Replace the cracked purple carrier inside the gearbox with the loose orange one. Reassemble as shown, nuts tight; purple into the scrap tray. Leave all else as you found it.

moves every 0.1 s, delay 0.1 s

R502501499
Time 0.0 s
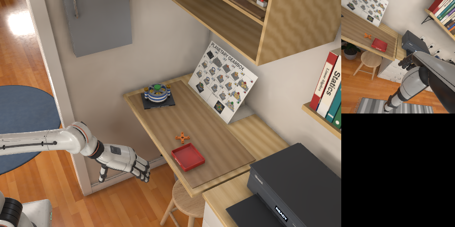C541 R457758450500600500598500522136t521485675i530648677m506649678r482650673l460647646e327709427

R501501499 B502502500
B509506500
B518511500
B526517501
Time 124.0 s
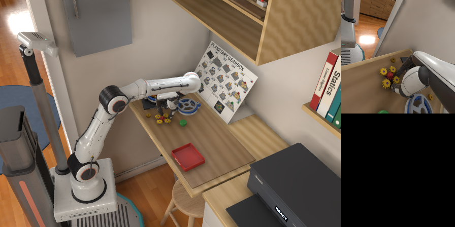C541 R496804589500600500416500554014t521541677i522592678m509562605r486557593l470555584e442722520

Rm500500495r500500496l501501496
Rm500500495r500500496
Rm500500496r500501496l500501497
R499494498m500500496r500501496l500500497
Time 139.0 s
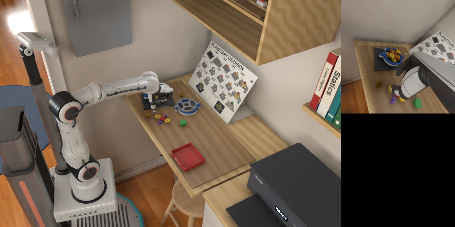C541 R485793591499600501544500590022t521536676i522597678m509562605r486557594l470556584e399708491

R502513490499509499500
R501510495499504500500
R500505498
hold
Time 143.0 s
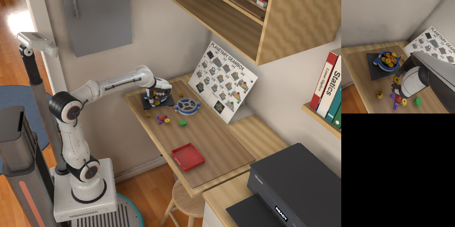C541 R483788601500600500556501583015t522541676i522590678m509564589r486560580l469559572e402708493

R492486544501503499500
R491489545501502499500
R491494542501502500500
R493497536501502500500
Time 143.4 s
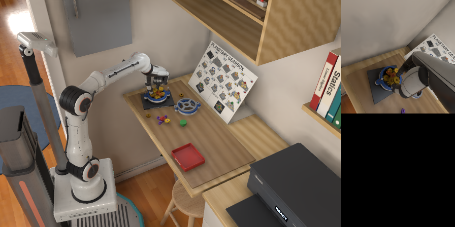C541 R480783621500600499560501580014t522541676i522590678m509564589r485561580l469560572e409709503

R495503524
R498507512
R500505504
hold
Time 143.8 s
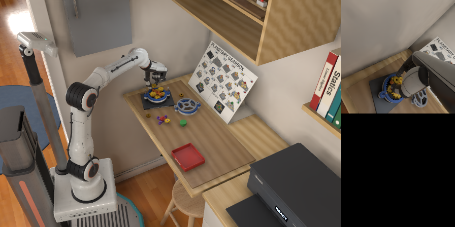C541 R478785631500600499561501580014t522541676i522590678m509564589r485561580l469560572e413710511

R499499498501501500500
hold
R500499499
hold
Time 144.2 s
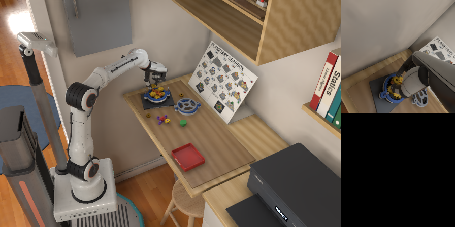C541 R478785631500600500561500579014t522541676i522590678m509564589r485561580l469560572e412710511

R500500499500499500500
R500501499499499501500
R501502499
R501503499
R500504499
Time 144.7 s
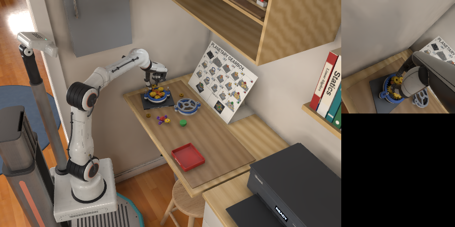C541 R478786631499600499561501580014t522541676i522590678m509564589r485561580l469560572e413710512

R499504499
R499504499
R500503499
R500504499
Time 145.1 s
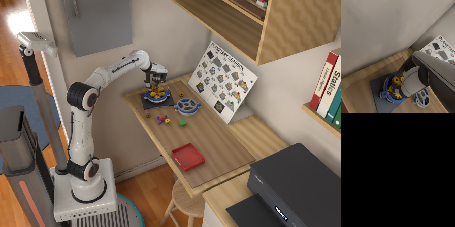C541 R478788631499600499561501580014t522541676i522590678m509564589r485561580l469560572e413711512

R500504499
R500504499
R500504499
hold
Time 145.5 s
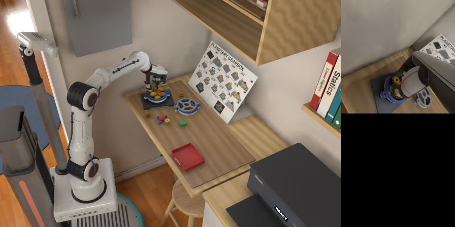C541 R478790631499600499561501579014t522541676i522590678m509564589r485561580l469560572e413711513

hold
hold
hold
Rt500503499i501497499
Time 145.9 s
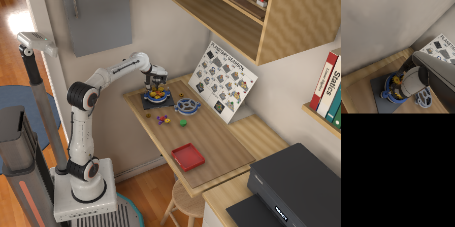C541 R478791631499600499561501579014t522541676i522590678m509564589r485561580l469560572e413711513

Rt501500500i500499500
Rt500499500i500501500
Rt500498500i500502500
Rt500498500i500502500
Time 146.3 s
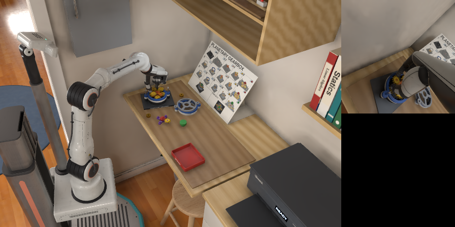C541 R478791631499600499561501579017t522539676i522592678m509564589r485561580l469560572e413711513

Rt500497500i500503500
Rt500497500
Rt500498500i500503500m500501504r500499502l500499502
Rm500498510r501495505l501496505
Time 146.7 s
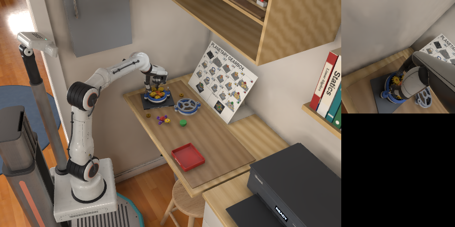C541 R478791631499600499561501579021t522536676i522594678m509564589r485561580l469560572e413711513

Rm500498512r500497508l500498506
Rm500500506r500499505l502497505
Rm500502505r500500503l501499507
R499494499m500500503r500500503
